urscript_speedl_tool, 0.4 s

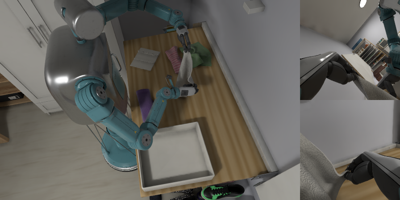R 147 984 719, 36 55 75, 91 -4 -40, 0, tips 16 42 123, 21 55 125, 4 52 123. L 113 782 805, 23 65 -73, -11 76 64, 0, tips 13 -38 125, 22 -48 125, 4 -48 125. Base. Camera 1915, -9 84 54, 99 11 0

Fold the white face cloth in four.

speedl(in_tool([0.023, 0.052, -0.098, 0.11, -0.50, -0.32]), a=5) # right
rq_move(255) # right
set_thumb([0.002, 0.002, 0.000]) # right
set_index([0.000, -0.003, -0.002]) # right
set_middle([0.000, 0.000, 0.000]) # right
speedl(in_tool([-0.008, 0.040, 0.008, -0.01, -0.27, 0.17]), a=5) # left
rq_move(254) # left
set_thumb([0.000, 0.000, 0.000]) # left
set_index([0.000, 0.000, 0.000]) # left
set_middle([0.000, 0.000, 0.000]) # left
set_base([0.000, 0.000, 0.000])
